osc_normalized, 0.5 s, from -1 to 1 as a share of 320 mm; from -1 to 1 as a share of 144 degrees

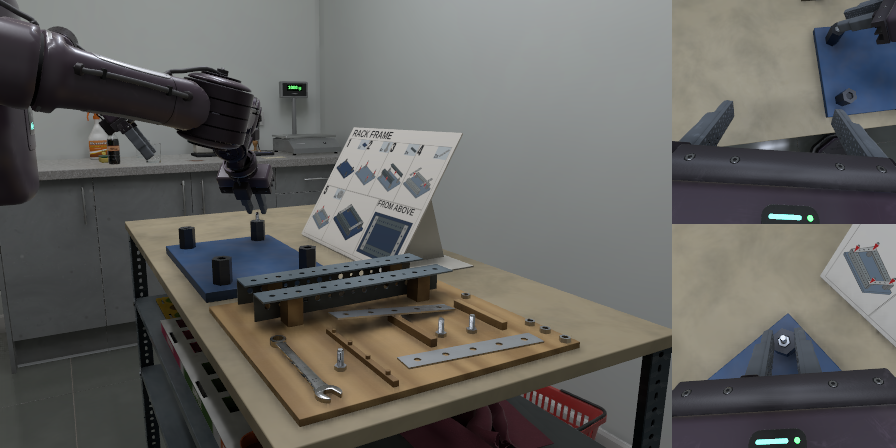R 558 266 94, 39 52 -76, 80 -60 1, 22. L 358 433 217, 56 -11 -82, -20 -98 0, 110. Base. Camera 162 -903 309, 45 87 -20, 89 -46 -1

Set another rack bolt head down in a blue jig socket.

[-0.062, -0.328, 0.088, -0.005, 0.006, -0.077, 0.60, 0.000, -0.002, 0.001, 0.000, 0.000, 0.000, -1.00, 0.000, 0.000, 0.000]
